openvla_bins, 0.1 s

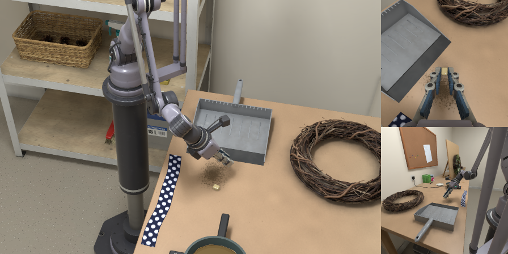R 104 94 1637, 55 41 73, 43 61 -66, 15. Camera 1231, 3 -74 -68

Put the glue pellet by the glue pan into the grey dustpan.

139 118 140 128 123 124 0
